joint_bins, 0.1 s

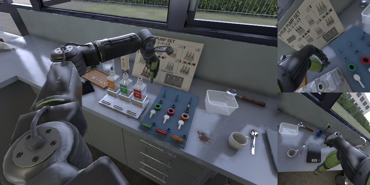R joints 98 23 -61 80 -120 100 -133, 585 -108 371, 0 0 -100, 100 0 0, 96, tips 15 -12 123, 21 106 124, 4 106 125, -13 107 122, -28 104 102. L joints 92 68 -89 83 74 -71 37, 538 467 170, -16 -6 -99, -92 -34 17, 3, tips 15 -37 124, 24 -55 125, 6 -56 125, -10 -42 57, -22 -42 51. Torso joints 452. Base. Head 48 41. Camera 81 65 580, 50 56 -66, 74 -67 0

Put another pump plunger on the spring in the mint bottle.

127 128 128 129 128 128 129 255 128 128 128 128 128 128 128 128 128 128 128 128 128 128 128 125 134 139 125 130 119 116 0 128 128 128 128 128 128 128 128 128 127 127 128 128 128 128 130 128 128 128 128 128
